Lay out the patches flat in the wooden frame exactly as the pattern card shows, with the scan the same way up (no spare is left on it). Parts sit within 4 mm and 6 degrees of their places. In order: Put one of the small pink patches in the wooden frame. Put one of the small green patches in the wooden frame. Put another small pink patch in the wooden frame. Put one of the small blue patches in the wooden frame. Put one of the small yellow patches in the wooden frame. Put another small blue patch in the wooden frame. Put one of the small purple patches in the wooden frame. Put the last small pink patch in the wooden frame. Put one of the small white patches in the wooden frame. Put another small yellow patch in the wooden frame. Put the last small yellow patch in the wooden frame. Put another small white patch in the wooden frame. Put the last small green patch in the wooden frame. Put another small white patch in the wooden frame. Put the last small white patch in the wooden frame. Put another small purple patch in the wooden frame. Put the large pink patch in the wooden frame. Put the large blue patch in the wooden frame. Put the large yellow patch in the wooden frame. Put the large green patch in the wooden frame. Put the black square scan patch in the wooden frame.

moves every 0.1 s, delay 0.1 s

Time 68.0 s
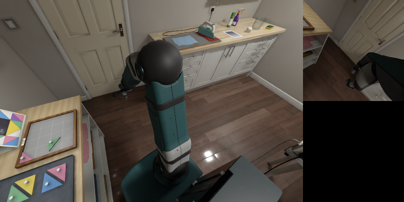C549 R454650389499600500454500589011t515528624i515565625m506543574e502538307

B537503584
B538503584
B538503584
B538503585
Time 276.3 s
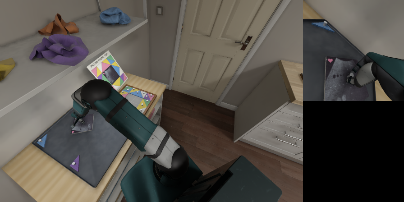C549 R376686362500600500415500552001t515535625i516557626m506544572e455571318

R501488501m500500497
R505476503500501500500i501489497m500500497
R516466509500503500500m500500497
R529464517500506500500
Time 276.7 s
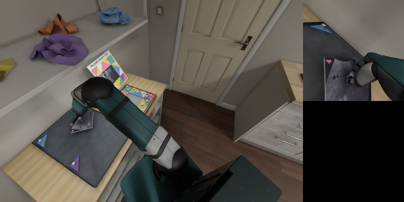C549 R377680363500600500415500553000t515535625i516557626m506544569e457568317

R543475526499509500500m500500497
R553488532499512500500
R558497536499513500500
R559499536500513500500m500500497
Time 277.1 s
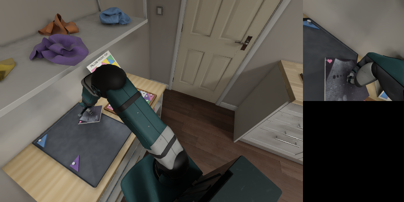C549 R396671373499600499423500564000t515535625i516557626m507544566e468558318

R559500536500513500500
R559500537500514500500
R560500537499514500500
R561500537499514500500
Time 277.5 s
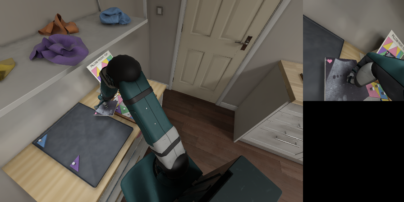C549 R419671387498600499437500578000t515535625i516557626m507544563e479554323

R561500537500514500500
R561500537500515500500
R560501536500514500500
R556503533500513500500
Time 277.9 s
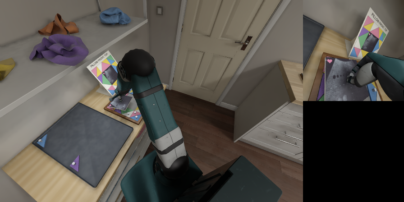C549 R443671402497600499455500589000t515535625i516557626m507544563e488552327

R542512525500510500500
R526521516500506500500
R513519508
R505510504
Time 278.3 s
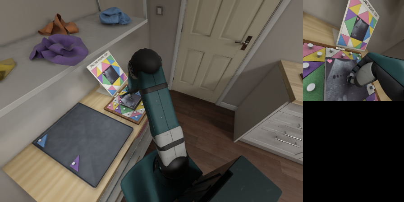C549 R458677410497600498466500594000t515535625i516557626m507544563e494555334

R502504501
hold
hold
hold
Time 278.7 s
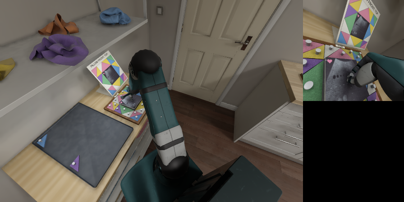C549 R459679410497600499466500594000t515535625i516557626m507544563e494557336

hold
R500500500501501501500
R501500500502502502500
R501501500502502502500
R501501499502501502500
